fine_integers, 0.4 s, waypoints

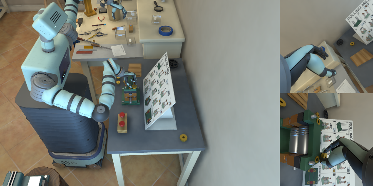R 511 -21 165, 34 -39 -85, 76 65 0, 10, tips 15 24 103, 14 56 105, 5 37 53. L 397 393 382, 0 0 -100, -98 -18 0, 48, tips 13 -9 104, 17 -69 106, 4 -70 105. Base. Camera 585 -910 1113, -3 66 -75, 100 4 0
51113,-2094,16493,10982,23849,-3030,1034,1455,2381,10337,1393,5602,10522,549,3747,5309,39670,39317,38248,-24092,20126,58,4838,1265,-859,10436,1728,-6936,10564,367,-6980,10520,0,0,0

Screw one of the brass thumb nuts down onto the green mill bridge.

51270,-2321,16340,11054,23768,-3169,2532,1277,1304,10432,1296,6586,10535,549,3683,5880,39684,39321,38248,-24106,20093,87,4848,1276,-867,10438,1731,-6939,10562,370,-6991,10520,-33,-3,1
